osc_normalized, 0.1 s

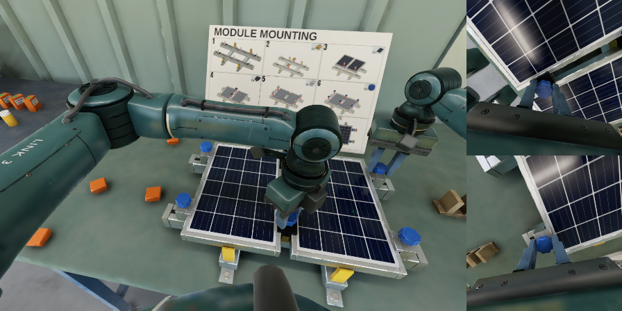R 528 -292 125, -3 0 -100, 21 98 -1, 30. L 358 -63 124, 0 0 -100, 71 -70 0, 30. Base. Head 8 43. Camera 110 12 509, 72 11 -68, 15 -99 0

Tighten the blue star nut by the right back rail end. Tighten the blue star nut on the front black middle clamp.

[0.000, 0.000, 0.000, -0.009, 0.001, -0.335, 0.99, 0.000, 0.000, 0.000, 0.000, 0.000, -0.351, 0.99, 0.000, 0.000, 0.000, 0.000, 0.000]
